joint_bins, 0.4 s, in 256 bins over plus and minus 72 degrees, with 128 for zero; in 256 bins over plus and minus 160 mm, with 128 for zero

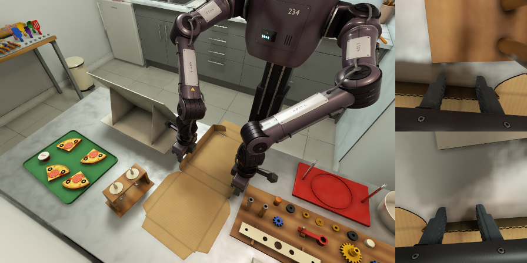R joints 85 10 -125 58 -62 10 51, 565 -140 29, -1 -11 -99, -100 -3 1, 42. L joints 81 16 -115 61 -62 5 50, 561 126 30, 0 0 -100, 100 2 0, 42. Torso joints 858. Base. Camera 966 204 750, -56 -38 -73, -57 82 0

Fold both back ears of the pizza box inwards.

131 131 124 135 139 133 80 72 134 119 114 128 136 138 85 71 128 128 128 128
